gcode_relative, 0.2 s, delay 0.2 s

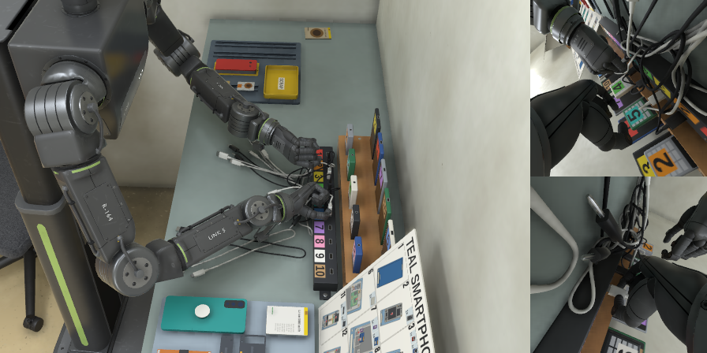R 546 -28 47, 94 -6 -34, 9 99 7, 1, tips 10 31 90, 15 51 92, 5 38 53, -8 36 47, -18 35 43. L 512 96 105, 96 22 -14, -23 97 0, 12, tips 14 -22 91, 14 -57 91, 6 -36 62, -8 -34 56, -18 -33 50. Base. Camera 492 -991 1109, -7 70 -71, 99 11 0

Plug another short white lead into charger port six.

T1 G91 G1 X0.1 Y0.0 Z2.1 A0.3 B0.0 C-0.1 S0.0
T2 G91 G1 X0.0 Y-0.5 Z0.1 A0.0 B0.0 C0.0 S12.6
